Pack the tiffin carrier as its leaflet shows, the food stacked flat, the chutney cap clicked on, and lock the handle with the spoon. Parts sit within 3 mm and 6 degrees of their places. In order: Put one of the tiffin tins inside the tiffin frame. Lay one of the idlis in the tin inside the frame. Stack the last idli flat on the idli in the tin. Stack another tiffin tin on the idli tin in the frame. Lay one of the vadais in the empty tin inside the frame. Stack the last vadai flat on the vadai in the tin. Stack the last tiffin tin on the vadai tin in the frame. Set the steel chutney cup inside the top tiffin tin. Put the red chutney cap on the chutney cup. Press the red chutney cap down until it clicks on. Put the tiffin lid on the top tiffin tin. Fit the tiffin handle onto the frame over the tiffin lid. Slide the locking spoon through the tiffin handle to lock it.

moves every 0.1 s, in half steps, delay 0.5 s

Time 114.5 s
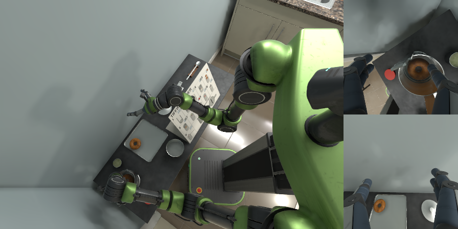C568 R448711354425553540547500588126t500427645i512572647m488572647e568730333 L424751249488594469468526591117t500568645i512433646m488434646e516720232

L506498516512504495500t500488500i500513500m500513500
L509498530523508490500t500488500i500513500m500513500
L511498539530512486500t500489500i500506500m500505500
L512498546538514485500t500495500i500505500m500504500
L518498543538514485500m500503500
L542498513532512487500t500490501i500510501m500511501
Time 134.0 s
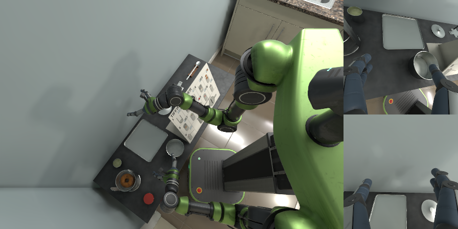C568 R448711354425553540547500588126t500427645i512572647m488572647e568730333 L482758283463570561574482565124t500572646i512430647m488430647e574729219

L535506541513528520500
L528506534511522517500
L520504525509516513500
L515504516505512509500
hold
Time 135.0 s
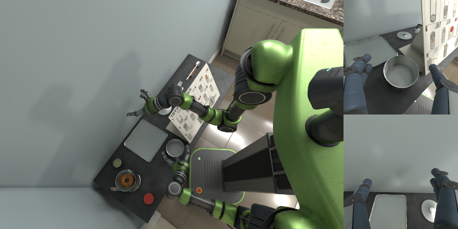C568 R448711354425553540547500588126t500427645i512572647m488572647e568730333 L497761301475545585596500528124t500572646i512430647m488430647e574729217

L507530510501498501500
L506552516
L502566517
L498568515
L498562513
L500546508
L500530506
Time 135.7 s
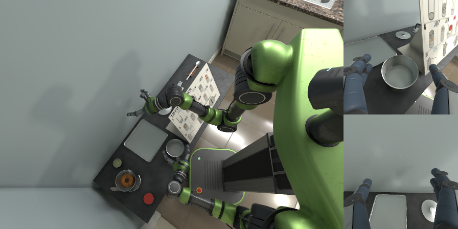C568 R448711354425553540547500588126t500427645i512572647m488572647e568730333 L497766303475545586596500528124t500572646i512430647m488430647e573729217

L500514503
hold
hold
hold
Lt500496500i500504500m500504500
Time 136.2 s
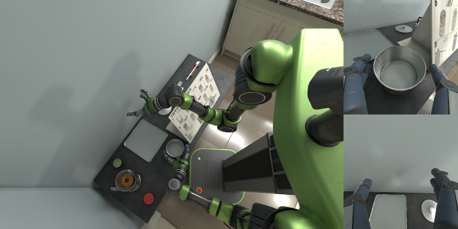C568 R448711354425553540547500588126t500427645i512572647m488572647e568730333 L497777305474545586596500528124t500572646i512430647m488430647e570730218

Lt500488500i500512500m500512500
Li500512500m500512500
Lt500489500i500511500m500511500
Lt500499500i500501500m500500501
Lt500493502i500504501m500503501
Lt500487503i500508502m500508502
Lt500486502i500510502m500510501
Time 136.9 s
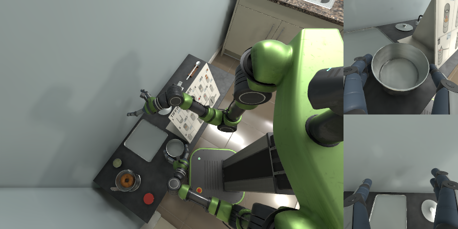C568 R448711354425553540547500588126t500427645i512572647m488572647e568730333 L496778305474545586596500528107t500563646i512439647m488440647e569730218

Lt500486502i500513502m500512501
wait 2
L503478500
L501454499
L500418497
L498398491500496500500
L488398475500482500500
L479418457500468500500
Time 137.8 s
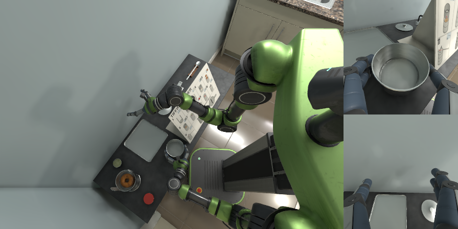C568 R448711354425553540547500588126t500427645i512572647m488572647e568730333 L496778305474545586596500529105t500561646i512439647m488440647e569730218

L472440442500458500500
L469456439501454501500
L467464438501452501500
L465468437501452501500
L465468437500452500500
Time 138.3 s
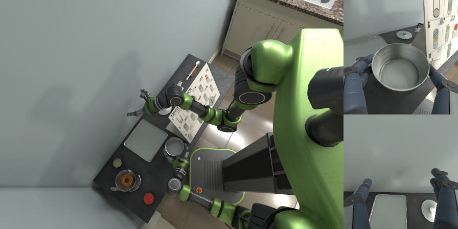C568 R448711354425553540547500588126t500427645i512572647m488572647e568730333 L494760302467546583593500537105t500561646i512439647m488440647e576729216

L465468437500452500500
L467468438501454501500
L467468438501454501500
L466468439501452501500
L465466440500452500500
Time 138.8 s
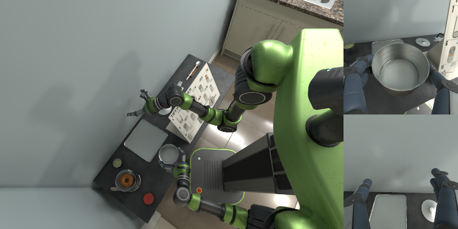C568 R448711354425553540547500588126t500427645i512572647m488572647e568730333 L487752290443545569577500563105t500561646i512439647m488440647e588725214

L463466439500452500500
L465466437500452500500
L465468437501452501500
L465466440501452501500
L465468440499452501500
